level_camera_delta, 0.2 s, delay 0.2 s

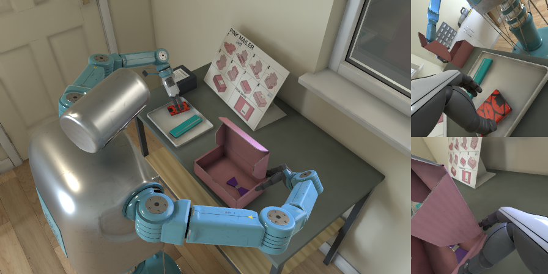R 205 1093 778, -78 62 9, 37 35 86, 89, tips 15 -5 124, 21 98 126, 4 99 125. L -141 1124 1232, 15 99 8, -45 0 89, 65, tips 15 -7 124, 21 -87 125, 4 -88 125. Base. Camera 1173, 0 74 67, 100 0 0

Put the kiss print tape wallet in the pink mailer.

R500500500t500501501i500503499m500500500 L500528501500500500501t500501500i500501500m500501500 B500500500
